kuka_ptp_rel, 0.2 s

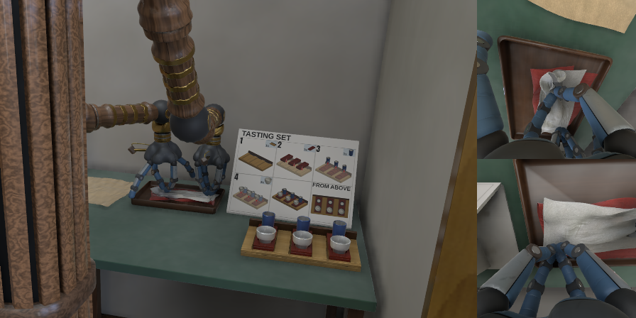R joints 4 30 -10 58 5 -88 -40, 753 -226 28, 0 0 -100, 71 70 0, 0, tips 0 -8 179, 11 0 180, 0 7 181, -11 -1 180. L joints -18 31 -16 58 8 -85 -92, 702 -67 36, 5 -3 -100, 54 84 0, 0, tips 0 6 175, 139 0 161, 0 -13 175, -139 0 161. Torso joints 561. Base. Camera -776 -558 617, 95 14 -28, 17 -98 6

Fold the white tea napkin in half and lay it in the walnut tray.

L: PTP_REL {A1 0.08, A2 0.01, A3 0.01, A4 0.13, A5 0.00, A6 -0.14, A7 -0.07}
